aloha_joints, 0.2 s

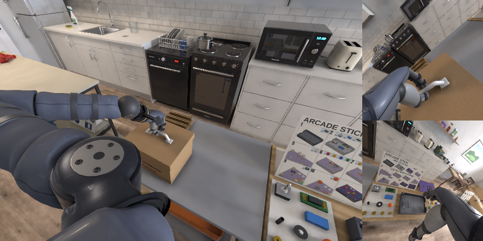R joints 108 57 -68 122 -95 100 -118, 451 -217 1270, 0 0 -100, 100 0 0, 96, tips 15 -12 123, 21 106 124, 4 106 125, -13 107 122, -28 104 102. L joints 78 126 -100 134 52 -43 49, 291 505 991, 0 1 -100, -92 -39 0, 7, tips 15 -35 124, 24 -56 125, 6 -56 125, -11 -43 56, -22 -42 51. Torso joints 757. Base. Head 54 42. Camera 99 68 1475, 43 60 -67, 81 -58 0
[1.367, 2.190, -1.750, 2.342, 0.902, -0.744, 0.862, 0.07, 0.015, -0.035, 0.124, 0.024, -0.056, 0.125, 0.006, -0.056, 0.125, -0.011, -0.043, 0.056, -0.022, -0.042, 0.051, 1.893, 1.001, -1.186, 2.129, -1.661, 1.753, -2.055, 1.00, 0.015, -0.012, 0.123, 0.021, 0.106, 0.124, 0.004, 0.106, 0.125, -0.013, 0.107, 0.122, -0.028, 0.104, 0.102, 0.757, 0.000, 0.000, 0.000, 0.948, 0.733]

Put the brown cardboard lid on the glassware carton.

[1.376, 2.176, -1.797, 2.330, 0.849, -0.726, 0.893, 0.00, 0.016, -0.045, 0.121, 0.023, -0.050, 0.123, 0.006, -0.051, 0.123, -0.011, -0.043, 0.056, -0.021, -0.041, 0.052, 1.892, 1.000, -1.187, 2.129, -1.661, 1.753, -2.055, 1.00, 0.015, -0.012, 0.123, 0.021, 0.106, 0.124, 0.004, 0.106, 0.125, -0.013, 0.107, 0.122, -0.028, 0.104, 0.102, 0.757, 0.000, 0.000, 0.000, 0.946, 0.733]
